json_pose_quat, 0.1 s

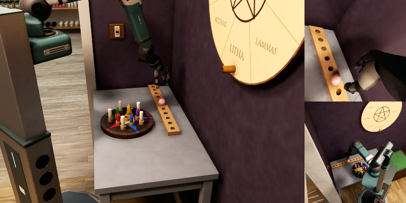R 611 -199 144, -7 -9 -99, 98 -21 -5, 33, tips 15 13 124, 15 80 125, 6 43 74. Base. Camera -519 -1061 782, 68 56 -46, 64 -77 1
{"arm": {"position": [0.611, -0.199, 0.144], "rotation": [0.013, 0.776, 0.628, -0.057], "gripper": 0.033, "thumb": [0.015, 0.013, 0.124], "index": [0.015, 0.080, 0.125], "middle": [0.006, 0.043, 0.074]}, "base": [0.000, 0.000, 0.000]}

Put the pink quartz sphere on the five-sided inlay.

{"arm": {"position": [0.609, -0.198, 0.115], "rotation": [0.017, 0.779, 0.625, -0.055], "thumb": [0.015, 0.014, 0.124], "middle": [0.006, 0.043, 0.075]}}
